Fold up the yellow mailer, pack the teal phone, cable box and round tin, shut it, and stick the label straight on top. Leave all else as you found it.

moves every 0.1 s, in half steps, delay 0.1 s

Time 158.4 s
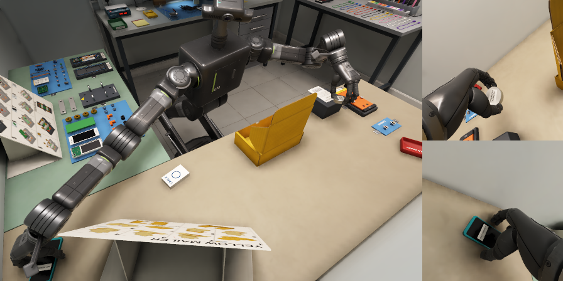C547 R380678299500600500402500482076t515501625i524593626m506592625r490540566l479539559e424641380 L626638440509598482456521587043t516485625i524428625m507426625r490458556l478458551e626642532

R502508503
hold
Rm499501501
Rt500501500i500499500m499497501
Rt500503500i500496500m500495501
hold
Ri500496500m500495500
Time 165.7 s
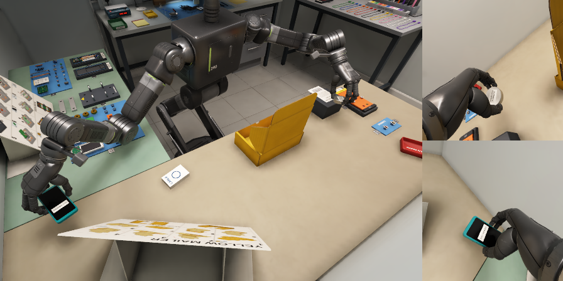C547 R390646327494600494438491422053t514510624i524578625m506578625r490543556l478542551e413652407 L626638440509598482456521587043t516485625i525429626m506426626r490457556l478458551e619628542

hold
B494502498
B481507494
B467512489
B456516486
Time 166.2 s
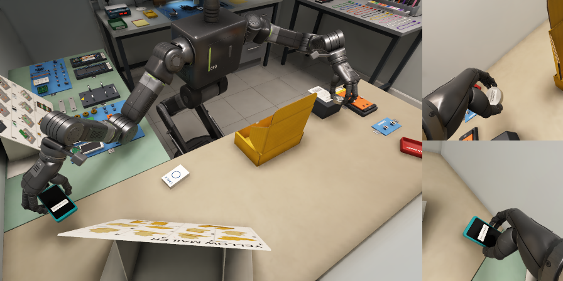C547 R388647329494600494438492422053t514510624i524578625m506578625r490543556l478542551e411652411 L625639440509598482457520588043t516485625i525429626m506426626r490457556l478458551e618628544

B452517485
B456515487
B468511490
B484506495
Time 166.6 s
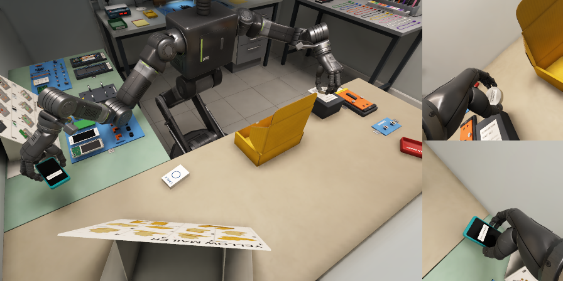C547 R373645356494600493434491425053t514510624i524578625m506578625r490543556l478542551e400652433 L614637457509598481460521589043t516485625i525429626m506426626r490457556l478458551e612628558

Rt502519498
hold
R502498496500500500500
R498494507
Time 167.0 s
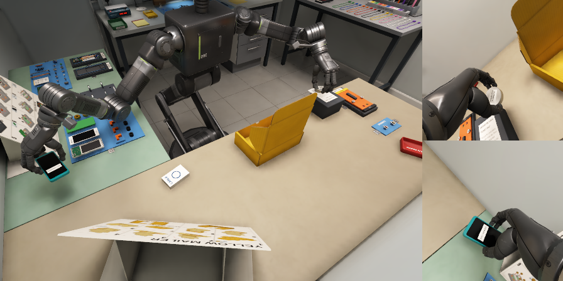C547 R371646358494600494434492426053t514510624i524578625m506578625r490543556l478542551e398652438 L613638457508598481461520590043t516485625i525429626m506426626r490457556l478458551e611628560

hold
hold
hold
R502498499
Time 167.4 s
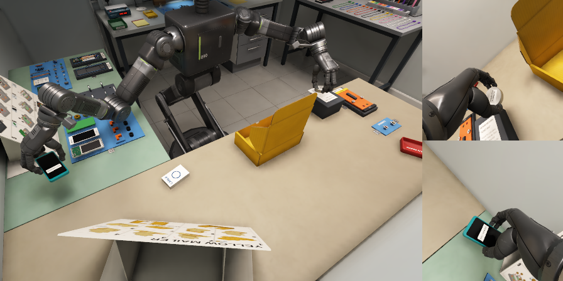C547 R370645360494600493434491426053t514510624i524578625m506578625r490543556l478542551e397652438 L613638458508598481461521590043t516485625i525429626m506426626r490457556l478458551e611628560

hold
hold
hold
R506494501
R516492495500496500500
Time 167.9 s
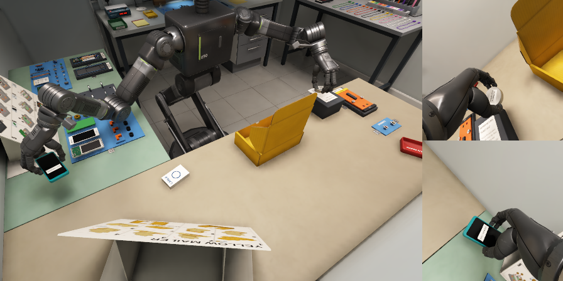C547 R370646359494600494434491426053t514510624i524578625m506578625r490543556l478542551e397652438 L613638458508598481461521590043t516485625i525429626m506426626r490457556l478458551e611628560

R529488488500494500500
R541482481500490500500 Lt502486498i498507498m501507498
R553478477498488501500
R565474473498486501500
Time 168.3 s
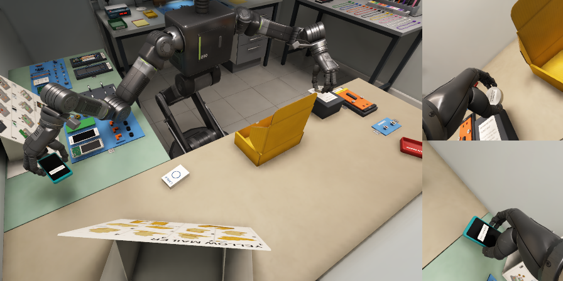C547 R376644357494600494437491423053t514510624i524578625m506578625r490543556l478542551e398651436 L613638458508598481461521590043t516485625i524429625m506426626r490457556l478458551e611628560

R578470471500482500500
R588466471499480498500e507474472
R598466474499478498500e508474474
R606464478497476500500e513472470
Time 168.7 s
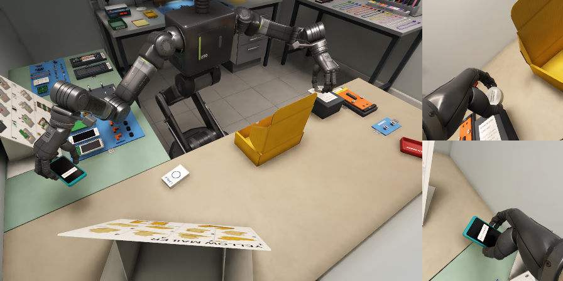C547 R394638349495600492448491415053t514510624i524578625m506578625r490543556l478542551e400645429 L613638458508598481461521590043t517485625i524429625m506426626r490457556l478458551e611628560

R614464482497474500500e517472470
R618464486499474498500e520470467
R625464493499472498500e525470466 Lt500485498
R634464502499468498500e529472465
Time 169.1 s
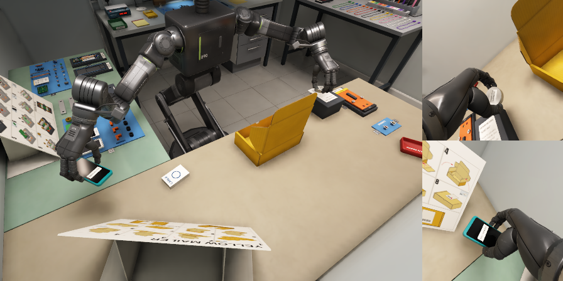C547 R418631345496600491465490407053t514510624i524578625m506578625r490543556l478542551e404639423 L613638458508598481461521590043t517485625i524429625m506426626r490457556l478458551e611628560

R640466512499466498500e533474467
R650468522499464498500e540476467
R661470537497460500500e546478468
R671476554497456500500e550482470
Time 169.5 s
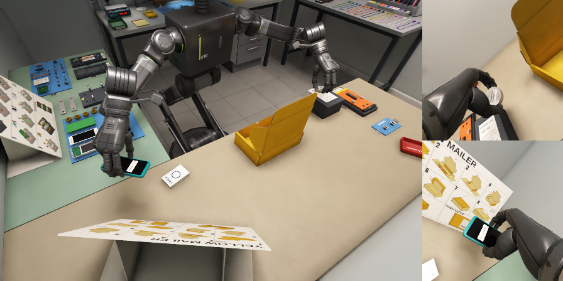C547 R448625347498599490489490401053t514510624i524578625m506578625r490543556l478542551e412633416 L613638458508598481461521590043t516485625i524429625m506426626r490457556l478458551e611628560

R681486577498450497500e551484474
R675500599498448497500e543488480
R662514618499448498500e534490485
R636528623499450498500e518490491
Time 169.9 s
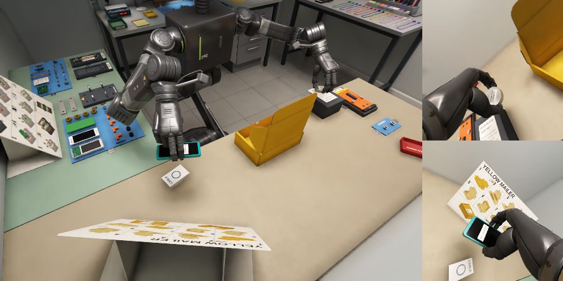C547 R484624363502599488524488404053t514510624i524578625m506578625r490543556l478542551e422630411 L613638458508598481461521590043t516485625i524429625m506426626r490457556l478458551e611628560

R604538622500456497500e504488495
R574542612500464497500e493486498
R551542597500470497500e486486501
R535540586500476497500e481484502
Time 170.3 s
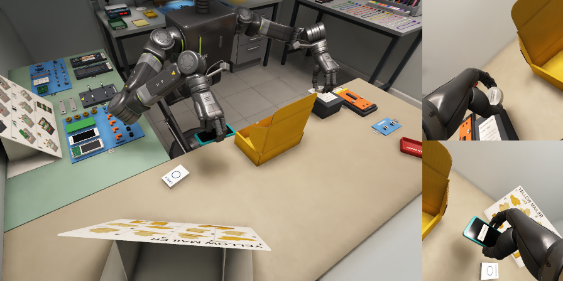C547 R505633387505599488550487415053t514510624i524578625m506578625r490543556l478542551e421627410 L613638458508598481461521590043t516485625i524429625m506426626r490457556l478458551e611628560

R521536572500482497500e481486502
R512530559500484497500e484488502
R505524546502488499500e486490501
R502516536502492499500e490492500
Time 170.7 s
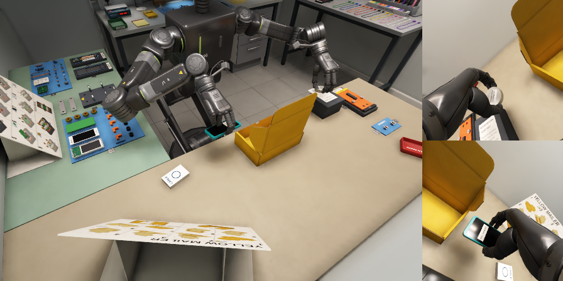C547 R509640400508599488560486421053t514510624i524578625m506578625r490543556l478542551e418625410 L613638458508598481461521590043t516485625i524429625m506426626r490457556l478458551e611628560

R501508524e493494500 Lt499486498i499506499m500507498
R500504513500496500500
R499500506500498500500
hold
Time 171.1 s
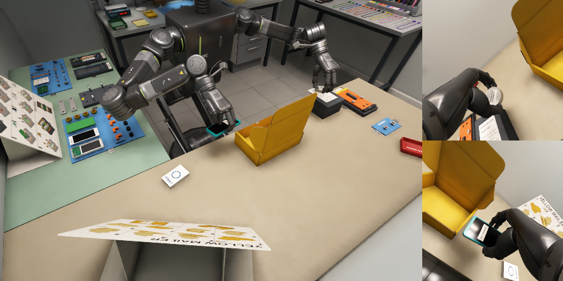C547 R510643405509599489563486424053t514510624i524578625m506578625r490543556l478542551e417624411 L613638458508598481461521590043t515485625i524429625m506426626r490457556l478458551e611628560

hold
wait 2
Lt502486498
R497498500
hold
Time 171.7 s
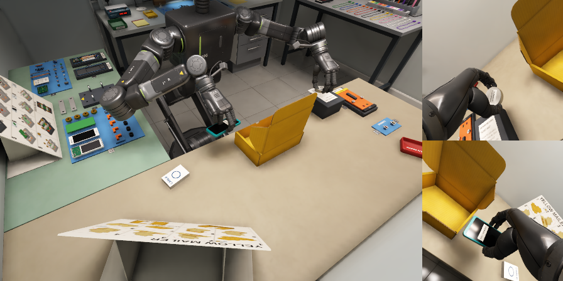C547 R510643405509599489563486424053t514510624i524578625m506578625r490543556l478542551e417624411 L613638458508598481461521590043t515485625i524429625m506426626r490457556l478458551e611628560

hold
hold
R526500518
R557504535500502500500
R586508550
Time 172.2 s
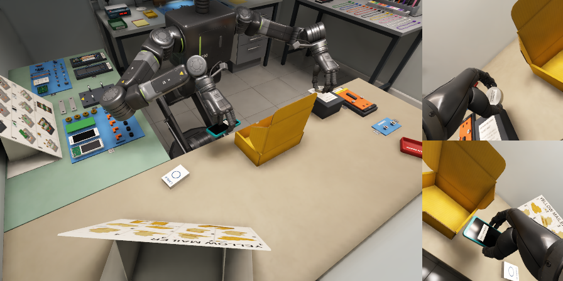C547 R511643406509599489563486424053t514510624i524578625m506578625r490543556l478542551e419625410 L613638458508598481461521590043t516485625i524429625m506426625r490457556l478458551e611628560

R601510557500502500500
R607510562500504500500e643520497
R607510562e637512509
R607510562499502498500e631508521
